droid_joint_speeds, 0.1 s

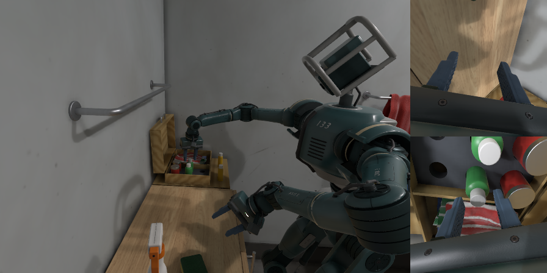R joints 84 49 -92 74 76 -84 96, 560 -384 96, 7 -19 -98, 94 34 0, 43. L joints 96 57 -126 135 18 -50 -5, 432 152 101, 66 -30 -69, 63 -29 72, 58. Torso joints 393. Base. Camera 513 781 585, -2 -95 -30, -100 1 3

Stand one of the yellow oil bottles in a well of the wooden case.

[0.11, 0.14, 0.06, 0.30, 0.02, -0.19, 0.11, 0.61, 0.00, 0.00, 0.00, 0.00, 0.00, 0.00, 0.00, 0.47, 0.000, 0.000, 0.000, 0.00]
